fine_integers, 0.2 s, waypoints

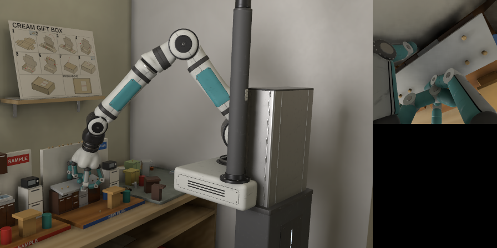R 521 338 103, 34 5 -94, -93 -14 -34, 75, tips 0 -59 146, -13 4 122, 19 34 135, -19 34 135, 20 7 93. Base. Camera -687 1110 534, 66 -74 -14, -74 -67 3
52144,33813,10301,-21684,18600,-3248,7466,0,-5854,14648,-1337,445,12151,1889,3373,13508,-1886,3390,13495,1985,695,9306,0,0,0

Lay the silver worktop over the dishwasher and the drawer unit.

52144,33810,10306,-21769,18661,-3202,7046,0,-5200,14703,-1540,501,11894,1893,3402,13482,-1889,3449,13493,1988,677,9357,16,13,-6
